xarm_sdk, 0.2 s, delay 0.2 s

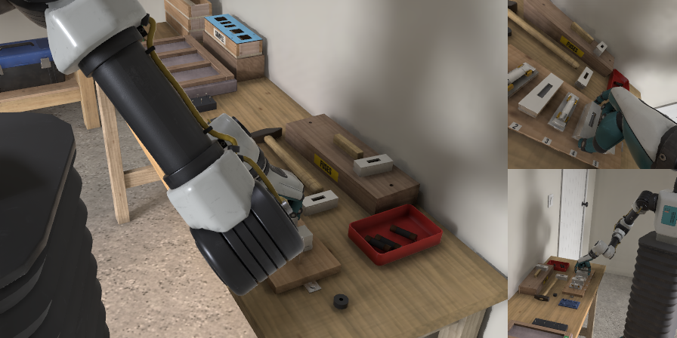R 229 -454 848, -2 2 -100, 32 -95 -2, 49, tips 14 4 124, 15 90 125, 6 45 63, -10 43 56, -22 42 51. Base. Camera -588 -323 1504, 83 -9 -55, -10 -99 1
arm.set_servo_cartesian([228.7, -454.4, 847.6, -178.7, 0.5, 18.6])
arm.set_gripper_position(430)
arm.move_thumb(14.2, 4.3, 124.2)
arm.move_index(15.1, 90.4, 125.1)
arm.move_middle(6.5, 45.5, 62.9)
arm.move_ring(-9.7, 42.8, 56.3)
arm.move_little(-21.7, 41.6, 50.9)
base.move(0.0, 0.0, 0.0)

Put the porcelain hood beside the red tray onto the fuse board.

arm.set_servo_cartesian([228.7, -454.3, 845.3, -178.4, 0.5, 18.5])
arm.set_gripper_position(516)
arm.move_thumb(13.7, -3.8, 124.0)
arm.move_index(14.9, 97.7, 125.0)
arm.move_middle(6.5, 45.5, 63.9)
arm.move_ring(-9.7, 42.8, 57.3)
arm.move_little(-21.7, 41.6, 51.9)
